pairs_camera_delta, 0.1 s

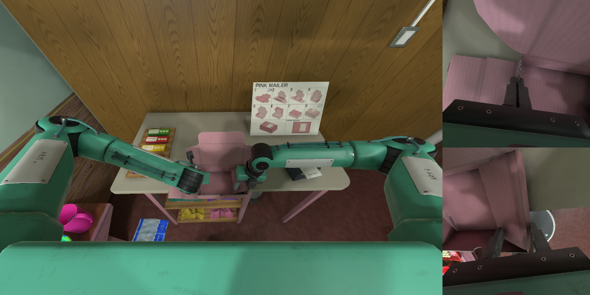R 92 171 640, -20 68 71, 98 11 17, 48. L -102 136 688, -1 15 99, 100 -1 1, 2. Base. Head 0 50. Camera 1507, 0 -64 -77

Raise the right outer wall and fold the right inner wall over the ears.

R: position x=+1 y=+2 z=+2 rotation rx=+0.2 ry=+0.9 rz=-0.8 grip=-1 | L: position x=+0 y=+0 z=+0 rotation rx=+0.2 ry=-0.1 rz=+0.1 grip=-2 | base forward=+0 left=+0 turn_left=+0.0
